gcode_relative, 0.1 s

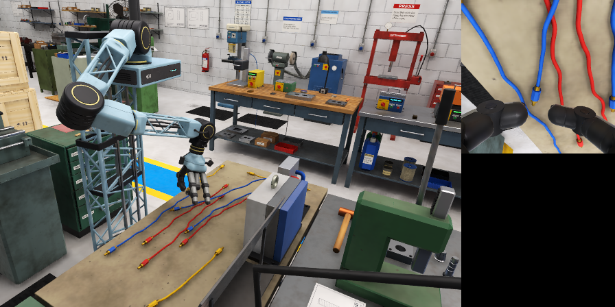R 400 -168 76, -14 -30 -95, 83 -55 5, 21, tips 0 -23 157, 30 125 157, 0 21 160, -30 125 157. Base. Camera 925 -1160 746, -29 87 -40, 94 34 5

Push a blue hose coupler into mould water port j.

G91 G1 X-5.8 Y-9.4 Z-10.0 A0.0 B0.0 C-1.0 S21.0
